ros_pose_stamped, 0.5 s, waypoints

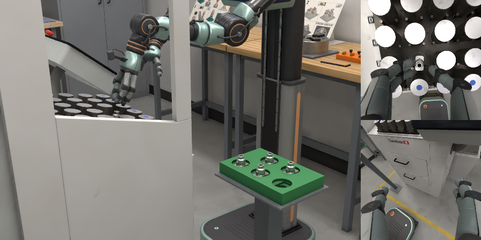R 372 -327 92, 65 50 -57, 53 -84 -12, 126, tips 0 -75 146, 12 74 147, -12 74 147. L 726 131 171, 44 -2 -90, -11 -99 -4, 31, tips 0 24 146, 12 -23 147, -12 -24 147. Base. Camera 1365 1428 620, -52 -78 -35, -83 56 -3
right_pose: {position: {x: 0.3717, y: -0.3270, z: 0.0916}, orientation: {x: -0.859, y: -0.221, z: -0.427, w: 0.179}}
right_gripper: {position: 0.1261}
right_thumb: {thumb_x: 0.0000, thumb_y: -0.0749, thumb_z: 0.1456}
right_index: {index_x: 0.0115, index_y: 0.0737, index_z: 0.1467}
right_middle: {middle_x: -0.0115, middle_y: 0.0737, middle_z: 0.1467}
left_pose: {position: {x: 0.7263, y: 0.1309, z: 0.1710}, orientation: {x: -0.973, y: 0.059, z: -0.223, w: 0.005}}
left_gripper: {position: 0.0307}
left_thumb: {thumb_x: 0.0000, thumb_y: 0.0243, thumb_z: 0.1458}
left_index: {index_x: 0.0115, index_y: -0.0234, index_z: 0.1468}
left_middle: {middle_x: -0.0115, middle_y: -0.0235, middle_z: 0.1471}
base: {forward: 0.0000, left: 0.0000, turn_left: 0.000}

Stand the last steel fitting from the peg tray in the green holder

right_pose: {position: {x: 0.3721, y: -0.3272, z: 0.0915}, orientation: {x: -0.859, y: -0.221, z: -0.427, w: 0.179}}
left_pose: {position: {x: 0.7331, y: 0.1325, z: 0.1423}, orientation: {x: -0.973, y: 0.055, z: -0.223, w: 0.006}}
left_gripper: {position: 0.0311}
left_thumb: {thumb_x: 0.0000, thumb_y: 0.0246, thumb_z: 0.1459}
left_index: {index_x: 0.0115, index_y: -0.0238, index_z: 0.1469}
left_middle: {middle_x: -0.0115, middle_y: -0.0234, middle_z: 0.1471}
base: {forward: 0.0000, left: -0.0001, turn_left: 0.000}
